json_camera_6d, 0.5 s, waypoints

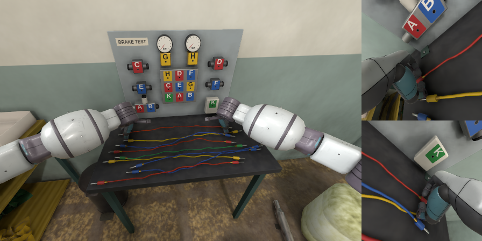R 259 44 845, 28 74 61, 9 -66 75, 9, tips 24 37 133, 26 79 135, 8 54 93. L -306 77 802, -28 78 56, 34 63 -70, 10, tips 24 -37 133, 26 -80 135, 9 -54 93. Base. Head -3 38. Camera 557, 0 -79 -62
{"right": {"position": [0.259, 0.044, 0.845], "rotation": [-0.955, 0.153, 0.256, 0.095, -0.656, 0.748], "gripper": 0.009, "thumb": [0.024, 0.037, 0.133], "index": [0.026, 0.079, 0.135], "middle": [0.008, 0.054, 0.093]}, "left": {"position": [-0.306, 0.077, 0.802], "rotation": [0.899, 0.007, 0.439, 0.338, 0.626, -0.702], "gripper": 0.010, "thumb": [0.024, -0.037, 0.133], "index": [0.026, -0.080, 0.135], "middle": [0.009, -0.054, 0.093]}, "base": [0.000, 0.000, 0.000], "head": [-0.044, 0.665]}

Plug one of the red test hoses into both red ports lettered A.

{"right": {"position": [0.258, 0.046, 0.845], "rotation": [-0.954, 0.155, 0.256, 0.095, -0.656, 0.749], "gripper": 0.000, "thumb": [0.024, 0.043, 0.133], "index": [0.027, 0.070, 0.135], "middle": [0.008, 0.054, 0.093]}, "left": {"position": [-0.307, 0.077, 0.803], "rotation": [0.898, 0.007, 0.439, 0.338, 0.626, -0.703], "gripper": 0.000, "thumb": [0.024, -0.043, 0.133], "index": [0.028, -0.070, 0.135], "middle": [0.008, -0.053, 0.092]}, "base": [0.000, 0.000, 0.000], "head": [-0.044, 0.664]}
